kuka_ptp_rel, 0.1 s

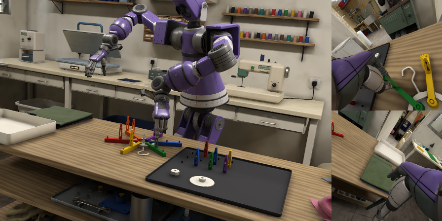R joints 20 116 -35 121 98 -17 3, 371 -389 222, 0 0 -100, 95 30 0, 96, tips 15 -12 123, 21 106 124, 4 106 125, -13 107 122. L joints 95 49 -116 108 38 -88 134, 450 287 74, 4 6 -100, -52 -85 -7, 0, tips 15 -38 124, 18 -59 126, 6 -44 63, -10 -38 58. Torso joints 508. Base. Camera 1321 1366 489, -63 -75 -22, -78 62 9

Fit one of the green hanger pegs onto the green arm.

R: PTP_REL {A1 -0.04, A2 0.02, A3 0.04, A4 0.01, A5 -0.05, A6 0.01, A7 0.07}
L: SET_thumb({thumb_x -0.3, thumb_y 1.5, thumb_z 0.2})
L: SET_index({index_x 0.1, index_y -1.5, index_z 0.3})
